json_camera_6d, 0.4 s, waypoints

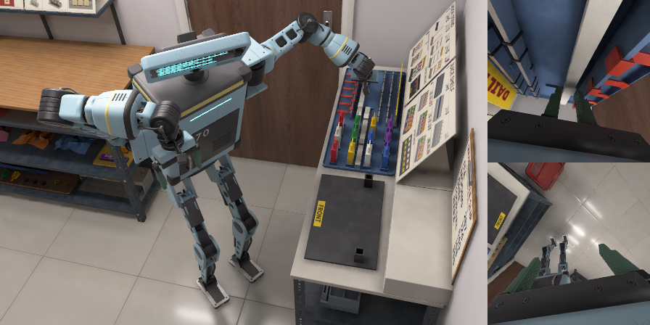R -180 33 1437, 10 71 70, -79 49 -38, 110. L 554 -369 2282, 25 13 96, -95 -14 27, 26. Base. Camera 1448, -10 -71 -70
{"right": {"position": [-0.180, 0.033, 1.437], "rotation": [0.608, 0.513, -0.606, -0.787, 0.487, -0.378], "gripper": 0.110}, "left": {"position": [0.554, -0.369, 2.282], "rotation": [-0.170, 0.981, -0.090, -0.953, -0.140, 0.269], "gripper": 0.026}, "base": [0.000, 0.000, 0.000]}

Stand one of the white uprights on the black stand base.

{"right": {"position": [-0.181, 0.033, 1.437], "rotation": [0.608, 0.513, -0.606, -0.787, 0.487, -0.378], "gripper": 0.110}, "left": {"position": [0.561, -0.365, 2.311], "rotation": [-0.170, 0.981, -0.091, -0.953, -0.140, 0.270], "gripper": 0.026}, "base": [0.000, 0.000, 0.000]}
